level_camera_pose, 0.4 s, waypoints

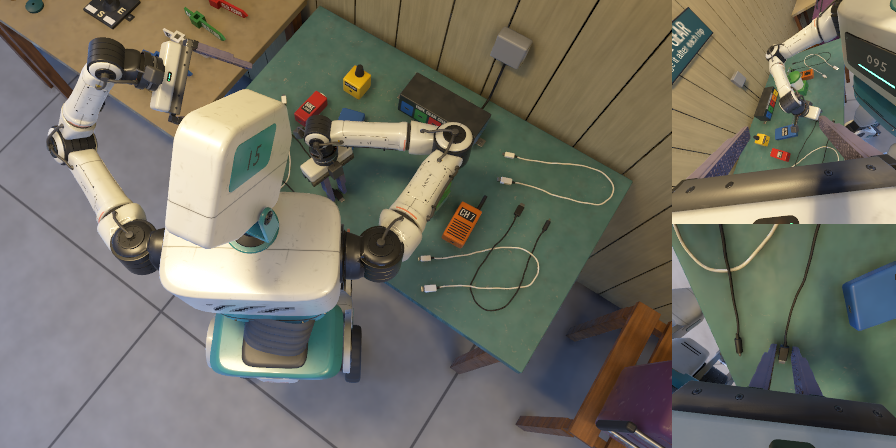R -33 1301 552, 14 98 -17, 78 0 62, 28. L -228 929 609, 79 60 7, -23 40 -89, 128. Base. Camera 2095, -2 94 33, 100 3 0
R492825388514598483578500562028 L443732402579560507477540411128 B500500500

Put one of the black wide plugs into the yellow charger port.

R492826388513598483578500562000
